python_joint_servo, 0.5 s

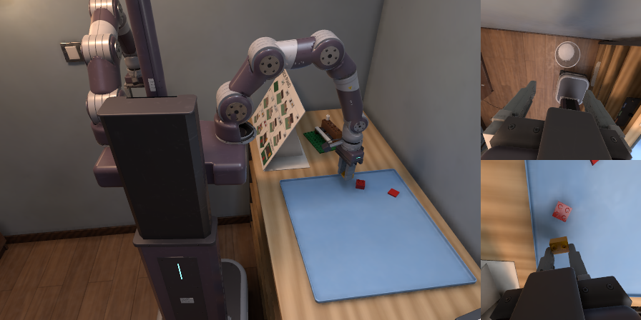R joints 83 36 38 85 1 21 -14, 106 -574 77, 0 0 -100, -94 -34 0, 30. L joints 5 29 22 90 0 38 -5, 477 225 197, 0 0 -100, 0 -100 0, 94. Torso joints 798. Base. Camera -835 -235 886, 79 3 -62, 1 -100 -4
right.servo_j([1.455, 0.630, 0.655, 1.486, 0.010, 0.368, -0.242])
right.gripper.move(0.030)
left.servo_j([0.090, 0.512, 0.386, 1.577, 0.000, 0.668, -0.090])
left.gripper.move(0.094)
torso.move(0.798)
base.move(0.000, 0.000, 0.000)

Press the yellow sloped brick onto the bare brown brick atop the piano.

right.servo_j([1.457, 0.631, 0.655, 1.486, 0.011, 0.369, -0.245])
right.gripper.move(0.021)
left.servo_j([0.089, 0.509, 0.387, 1.579, 0.000, 0.667, -0.089])
base.move(0.013, -0.001, -0.002)
